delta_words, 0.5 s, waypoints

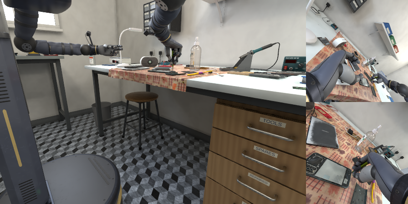R 109 39 884, 13 98 14, 72 -19 67, 3, tips 15 37 124, 24 56 126, 6 55 125, -10 43 56, -22 41 51. L -228 -48 1072, 85 0 -53, -53 0 -85, 35, tips 15 -22 124, 24 -72 125, 6 -72 125, -10 -40 66, -22 -39 59. Base. Camera 856, 0 29 96, 100 0 0

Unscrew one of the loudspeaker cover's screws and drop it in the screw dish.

R right 0 close 3t502510497i498491497m500496499r500500500l500501501 L right 0 close 1t500499500i500500500m500500500r500500500l500500499 B500500500
